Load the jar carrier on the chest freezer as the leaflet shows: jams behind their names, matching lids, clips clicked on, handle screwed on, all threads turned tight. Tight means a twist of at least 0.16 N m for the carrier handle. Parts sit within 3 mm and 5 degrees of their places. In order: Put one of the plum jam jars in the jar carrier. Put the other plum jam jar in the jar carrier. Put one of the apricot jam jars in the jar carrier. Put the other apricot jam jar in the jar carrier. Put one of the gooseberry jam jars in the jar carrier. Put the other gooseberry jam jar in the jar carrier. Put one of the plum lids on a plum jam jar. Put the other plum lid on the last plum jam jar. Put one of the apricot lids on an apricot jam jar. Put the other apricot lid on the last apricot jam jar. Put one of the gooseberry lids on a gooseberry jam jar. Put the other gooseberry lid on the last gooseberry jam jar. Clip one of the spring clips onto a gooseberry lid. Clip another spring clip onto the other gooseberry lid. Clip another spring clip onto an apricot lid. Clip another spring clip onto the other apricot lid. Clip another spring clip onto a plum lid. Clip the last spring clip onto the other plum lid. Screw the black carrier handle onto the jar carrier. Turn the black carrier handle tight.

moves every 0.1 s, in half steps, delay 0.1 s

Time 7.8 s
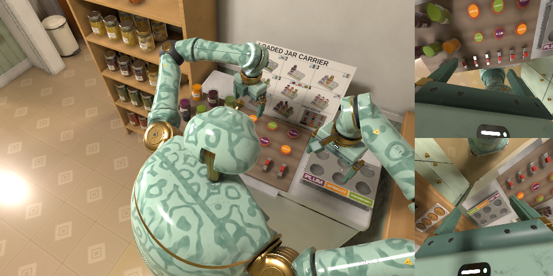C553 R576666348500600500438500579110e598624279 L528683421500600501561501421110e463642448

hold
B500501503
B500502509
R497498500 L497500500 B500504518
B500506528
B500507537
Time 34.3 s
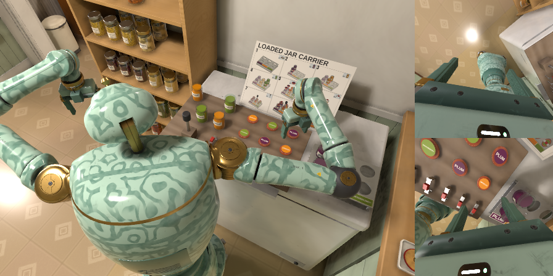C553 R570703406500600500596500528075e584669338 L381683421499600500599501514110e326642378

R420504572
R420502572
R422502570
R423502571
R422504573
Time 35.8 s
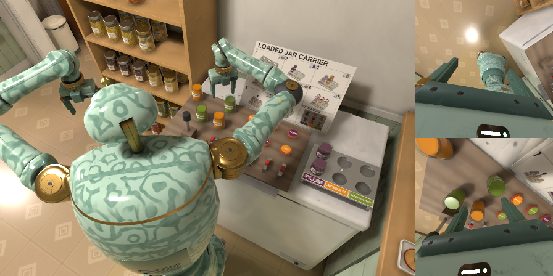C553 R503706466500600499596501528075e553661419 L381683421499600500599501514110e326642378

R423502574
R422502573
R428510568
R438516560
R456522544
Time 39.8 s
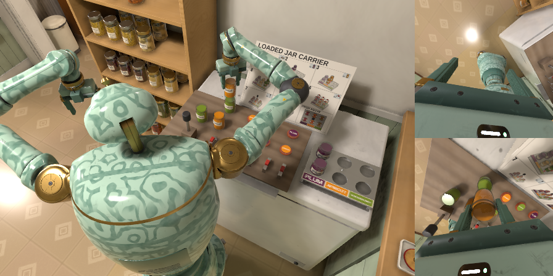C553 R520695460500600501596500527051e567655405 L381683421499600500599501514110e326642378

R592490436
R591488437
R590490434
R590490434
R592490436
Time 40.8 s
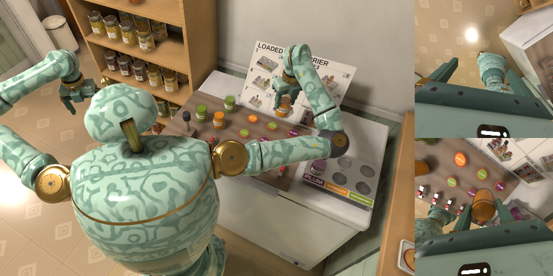C553 R570691426499600501596501527051e586669363 L381683421499600500599501514110e326642378

R593490434e503488424 Le501496498
R593488434e498478423
R592490436e495470431
R591490437e491464436
R592494436e487460440
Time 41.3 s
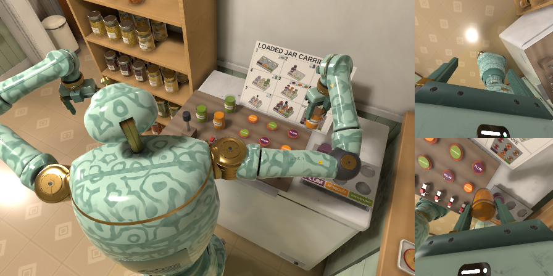C553 R595689409499600500596501527051e585663343 L381683421499600500599501514110e326642378

R591500437e485458446
R589514439e487472459
R585528441e491494470
R576550446e493512474
R564570454e498526483
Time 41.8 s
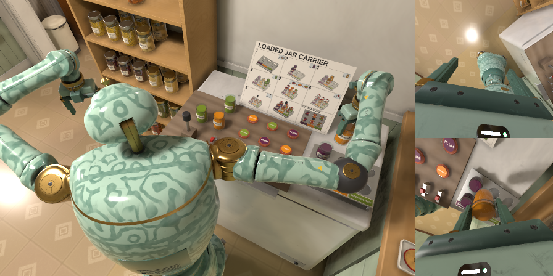C553 R616694395499600500596501527051e583658334 L381683421499600500599501514110e326642378

R544580469
R527582480
R513566490
R503544497
R498522499
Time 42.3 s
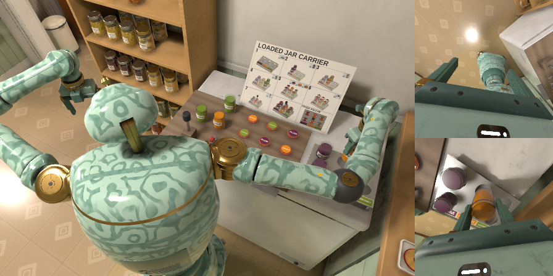C553 R625715389500600500596500527051e582666330 L381683421499600500599501514110e326642378

hold
hold
hold
R497508500
R497520500e500518500
R500534500
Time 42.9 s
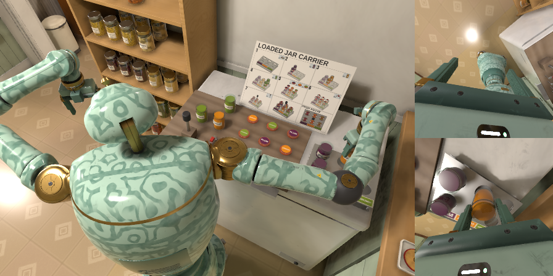C553 R625716389500600500596500527051e582667330 L381683421499600500599501514110e326642378

R500542500
R498538499
R498528499
R498516499
R498508499500500500516
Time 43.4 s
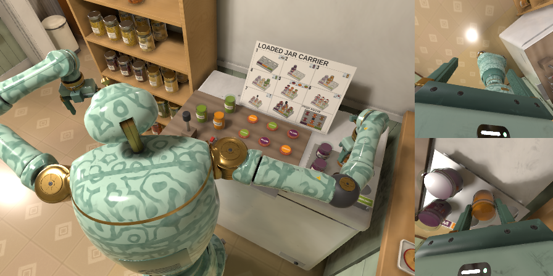C553 R625727389500600500596500527051e582672330 L381683421499600500599501514110e326642378

hold
hold
hold
hold
hold
R500478500
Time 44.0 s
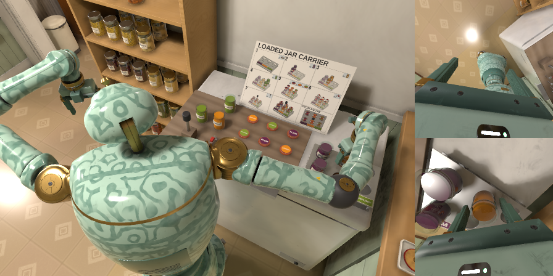C553 R625728388500600500596500527067e582673330 L381683421499600500599501514110e326642378

R500452500e502482501
R500426500e500476500
R492412504500500500508
R463426516
R429452532
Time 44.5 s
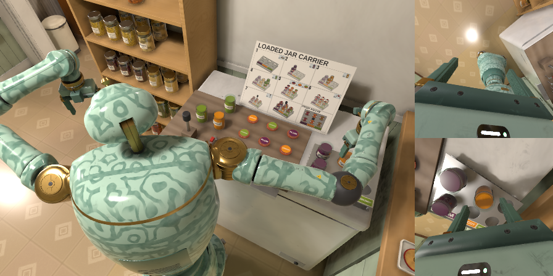C553 R623711389500600500596500527075e582665330 L381683421499600500599501514110e326642378

R409478542e500504500
R398494545e502516504
R397502547e506516515
R395504546e508514522
R395504546e509512530
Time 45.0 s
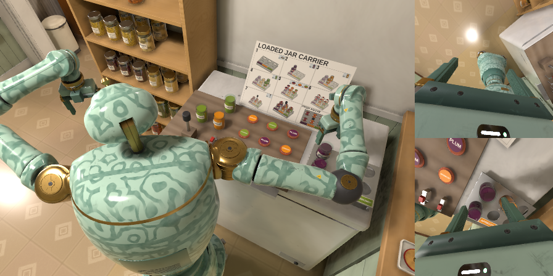C553 R598707401501600500596499527075e583668332 L381683421499600500599501514110e326642378

R398504545e511514540
R397502547e512514551
R395502546e512510561
R395504546
R395504546
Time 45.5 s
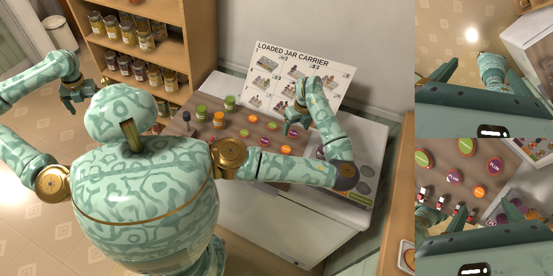C553 R570708413501600500596499527075e586670347 L381683421499600500599501514110e326642378

R395504546
R398502545
R398502545
R397502547
R395502546
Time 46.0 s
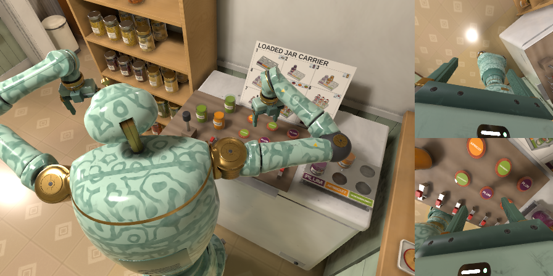C553 R543709426501600499596499527075e584666372 L381683421499600500599501514110e326642378

R395504546
R398504545e460478602
R401502545
R405502543
R413504540
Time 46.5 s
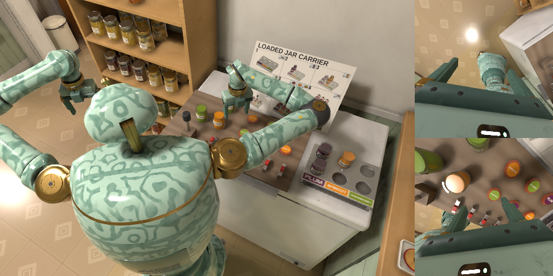C553 R515710438501600500596499527075e572662399 L381683421499600500599501514110e326642378

R435510529
R459514518
R481510508
R493502502
hold
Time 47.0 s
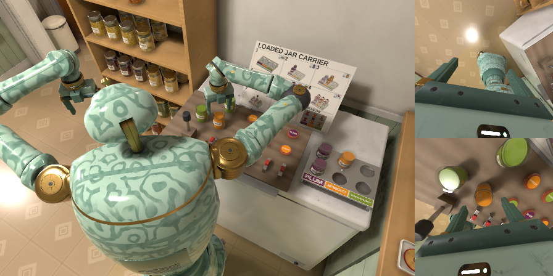C553 R502712444500600500596500527075e565662408 L381683421499600500599501514110e326642378

hold
R502516501
R502534501
R502544501
R500546500
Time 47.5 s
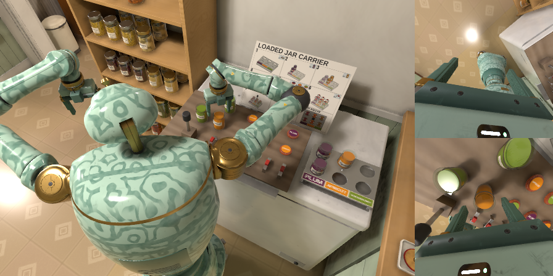C553 R502717445500600500596500527075e565665408 L381683421499600500599501514110e326642378

R501540498
R500530497
R500518497
R500508500
R500502500
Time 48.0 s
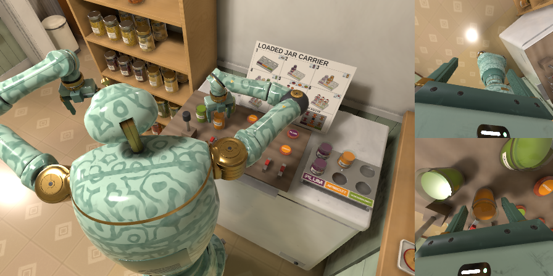C553 R503726444500600500596500527075e565668408 L381683421499600500599501514110e326642378

hold
R498498499500500500462
hold
hold
hold
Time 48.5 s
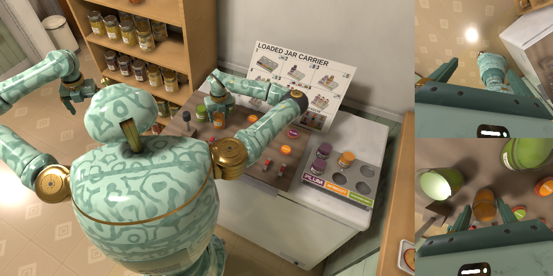C553 R502726445500600500596500527051e565668408 L381683421499600500599501514110e326642378

hold
hold
R511484493
R524470483
R548464467
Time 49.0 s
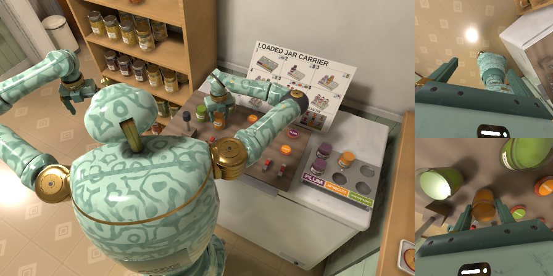C553 R503725444500600500596500527051e566667408 L381683421499600500599501514110e326642378

R571462452
R584464442
R588466440
R591468440
R592468438
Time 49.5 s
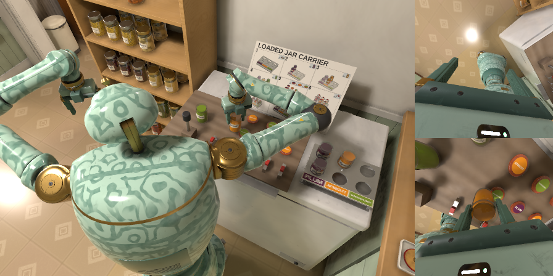C553 R522716432500600501596500527051e579665387 L381683421499600500599501514110e326642378

R591468440
R591468440500498500500
R591470440
R592470438
R592470438e492506403
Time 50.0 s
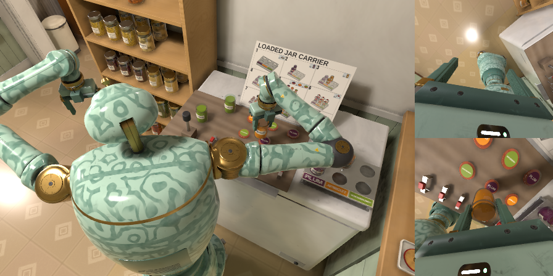C553 R550707414499600501596501528051e586669350 L381683421499600500599501514110e326642378

R591468440e487502409
R591468440e482490415
R592468441e480482421
R594468440
R593470437
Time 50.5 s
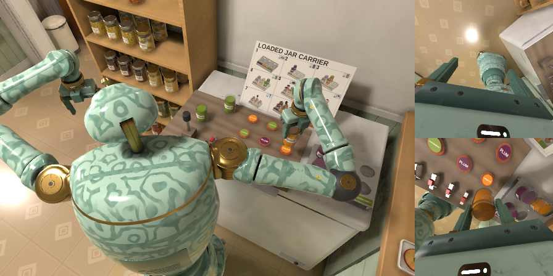C553 R574699398499600501596501528051e581666327 L381683421499600500599501514110e326642378

R592472438
R594476440
R596488439e478478464
R595502438e483490473
R588528443e488504480
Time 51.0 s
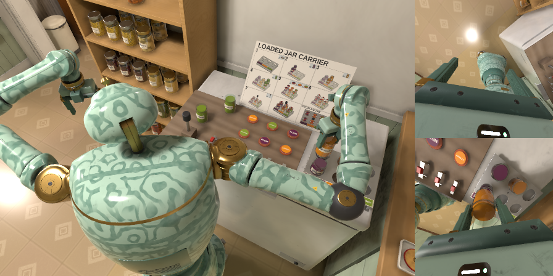C553 R600694381499600501596501528051e575660315 L381683421499600500599501514110e326642378

R575554450
R553572464
R533578478
R516566490e498540496
R505548497
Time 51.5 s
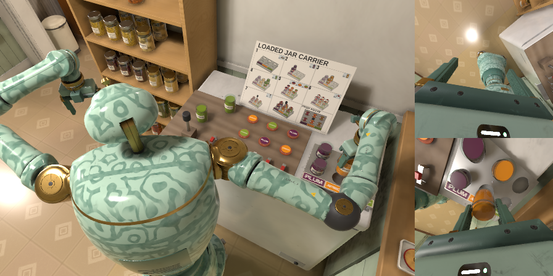C553 R615711371499600500596501528051e574668312 L381683421499600500599501514110e326642378

R501524498
hold
hold
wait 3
R499498502
hold
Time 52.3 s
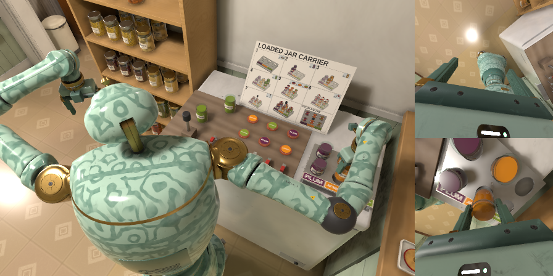C553 R615716371500600500596500528051e573670312 L381683421499600500599501514110e326642378

R500498500
hold
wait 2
R500508500
R502518501
R503532500
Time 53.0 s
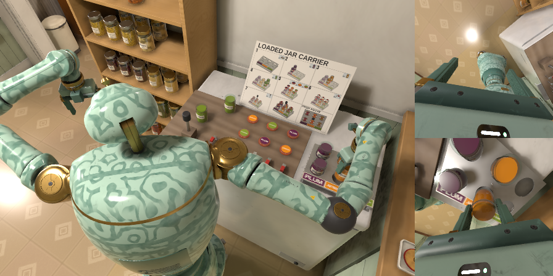C553 R615717371500600500596500528051e574670312 L381683421499600500599501514110e326642378

R501540498
R500536500e497530500
R500528500e497526500
R497516500e498510499
R498508499501500498516
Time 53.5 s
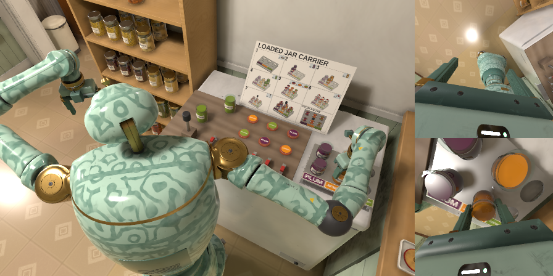C553 R616727371500600500596500528051e573676312 L381683421499600500599501514110e326642378

R500502500
hold
hold
hold
hold
R498478499
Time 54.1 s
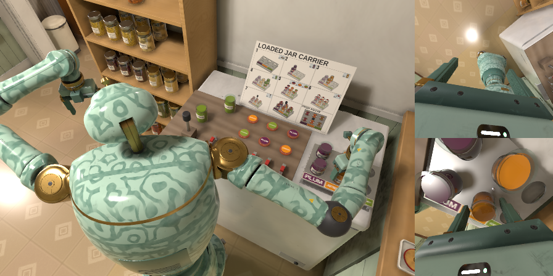C553 R616728372500600500596500528067e573677312 L381683421499600500599501514110e326642378

R498452499
R498426499
R495414503500500500508e505456504
R468428520e505470507
R437450542e505484509
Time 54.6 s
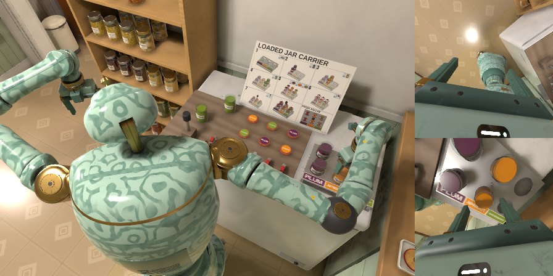C553 R614711372501600500596499527075e574667312 L381683421499600500599501514110e326642378

R417476554e509500515
R409494557e512514520
R406502557e515518526
R405504559e521520538
R404504561e525520549
